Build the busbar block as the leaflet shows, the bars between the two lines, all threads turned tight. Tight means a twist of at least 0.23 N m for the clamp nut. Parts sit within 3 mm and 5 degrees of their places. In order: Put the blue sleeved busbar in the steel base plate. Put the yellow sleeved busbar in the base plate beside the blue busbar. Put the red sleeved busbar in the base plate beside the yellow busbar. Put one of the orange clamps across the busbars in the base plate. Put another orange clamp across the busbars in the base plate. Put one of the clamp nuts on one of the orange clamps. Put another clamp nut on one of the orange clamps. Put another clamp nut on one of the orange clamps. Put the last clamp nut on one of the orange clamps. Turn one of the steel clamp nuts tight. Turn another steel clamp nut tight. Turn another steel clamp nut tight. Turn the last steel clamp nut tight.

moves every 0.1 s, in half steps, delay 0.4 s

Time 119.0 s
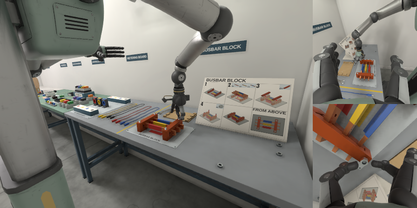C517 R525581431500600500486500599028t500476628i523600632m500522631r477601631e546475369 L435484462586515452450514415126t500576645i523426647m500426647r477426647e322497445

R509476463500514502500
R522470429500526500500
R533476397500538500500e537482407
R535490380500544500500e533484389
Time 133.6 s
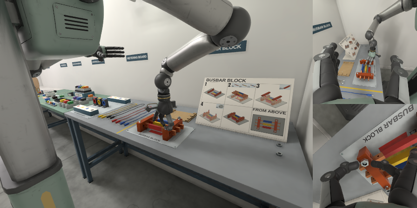C517 R503579402500600500461500592025t500478629i523602629m500521630r477603629e549481352 L436484462586515452450514415126t500576645i523426647m500426647r477426647e322497445

R574472439e521460410
R574482439e513464410
R562490450
R545496464
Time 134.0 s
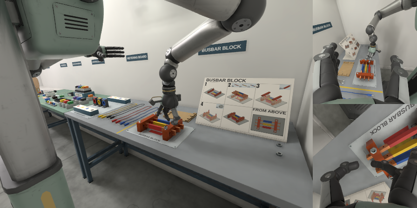C517 R512570395500600500461500592025t500478629i523602629m500521630r477600631e555470342 L435484462586514452450514415126t500576645i523426647m500426647r477426647e322497445

R522498482
hold
hold
hold
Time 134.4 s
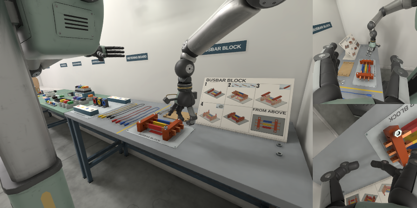C517 R526567385500600500461500592025t500478629i523603629m500521630r477601631e557464326 L436484462586515452450514415126t500576645i523426647m500426647r477426647e322496445

hold
hold
B499498505
B498494517
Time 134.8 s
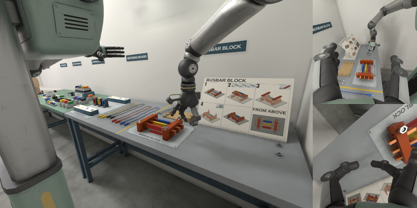C517 R527567384500600500461500592025t500478629i523603629m500521630r477601631e557464325 L436484462586515452450514415126t500576645i523426647m500426647r477426647e322496445

B496489534
B494485549
B492481560
B492478566
B492478567
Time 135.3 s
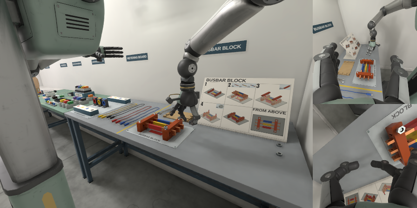C517 R526567388500600500456500590025t500478629i523603629m500521630r477601631e560464330 L431484461589514456454514412126t500576645i523426647m500426647r477426647e318496438

B492480564
B493483556
B495486544
B497491529
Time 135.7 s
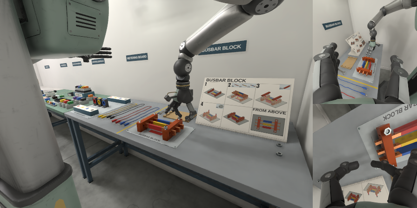C517 R523567402500600500438500578025t500478629i523603629m500521630r477601631e567464351 L414484453596515476474514404126t500576645i523426647m500426647r477426647e310496410

B498496513
hold
hold
hold
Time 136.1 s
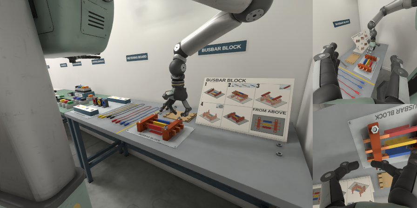C517 R520567409500600500429500571025t500478629i523603629m500521630r477601631e570464366 L406484447598515487485514402126t500576645i523426647m500426647r477426647e307496390

hold
hold
R529494483500496500500t500499500m500501500
R558490467500492500500
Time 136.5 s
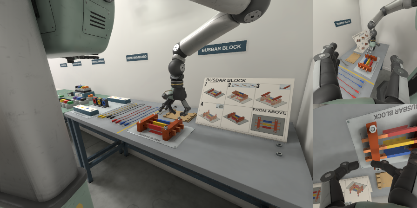C517 R519567410500600500429500570025t500478629i523603629m500521630r477601631e570464366 L406484448598515488486514402126t500576645i523426647m500426647r477426647e307496389

R583492453500488500500
R597500443500486500500t500499500
R607504441500486500500
R611508440502486500500
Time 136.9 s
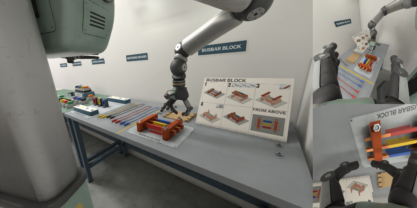C517 R525566407500600500427500568026t500477629i523603629m500521630r477601631e572461360 L406484448598515488486514402126t500576645i523426647m500426647r477426647e306496389

R607510441502484500500
R607512441500484500500
R605516442500484500500
R607518441500484498500
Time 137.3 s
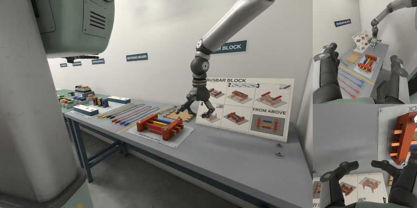C517 R551568393500600500419500559027t500477629i523603629m500522630r477601631e575455338 L406484447598515488486514402126t500576645i523426647m500426647r477426647e307496389

R607520439500484498500
R605522442500486500500
R603528442500486500500
R603532442500486498500
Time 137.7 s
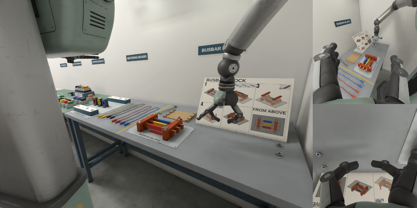C517 R572571382500600500414500550027t500477629i523603629m500522630r477601631e574450326 L406484447598515488486514402126t500576645i523426647m500426647r477426647e307496389

R598540445501486498500
R591548449501486498500
R567554463500490500500
R543554475500494500500e503536545
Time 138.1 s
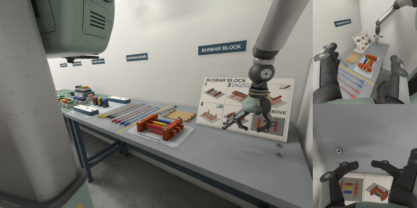C517 R595577370499600500409500541027t500477629i523603629m500522630r477601631e573449324 L406484447598515488486514402126t500576645i523426647m500426647r477426647e307496389

R518538489
R504518499
R495506497500500498500
R497500497
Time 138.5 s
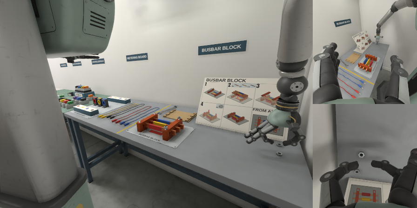C517 R610589361499600500406499533027t500477629i523603629m500522630r477601631e574457332 L406484447598515488486514402126t500576645i523426647m500426647r477426647e307497389

hold
hold
hold
hold
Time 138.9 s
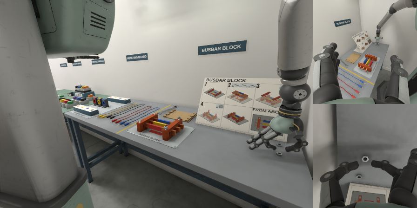C517 R611592361500600500406500533027t500477629i523603629m500522630r477601631e574458334 L406484447598515488486514402126t500576645i523426647m500426647r477426647e307497389

hold
R496496499
R496496501
hold
R498498499
